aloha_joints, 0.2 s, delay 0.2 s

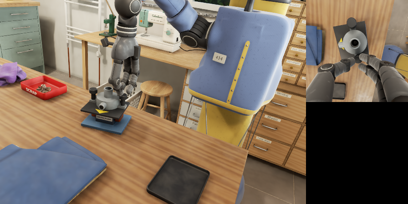R joints 138 31 -129 110 -67 34 -26, 715 -190 952, -1 -1 -100, -99 -13 1, 9, tips 0 -16 176, 15 16 179, -15 15 178. Torso joints 459. Camera 1272 257 1285, -77 -45 -46, -55 83 11
[2.410, 0.534, -2.257, 1.913, -1.168, 0.592, -0.456, 0.06, 0.000, -0.016, 0.176, 0.015, 0.016, 0.179, -0.015, 0.015, 0.178, 0.459]

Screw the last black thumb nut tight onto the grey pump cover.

[2.465, 0.495, -2.342, 1.928, -1.072, 0.614, -1.249, 0.06, 0.000, -0.016, 0.176, 0.015, 0.016, 0.178, -0.015, 0.015, 0.178, 0.459]
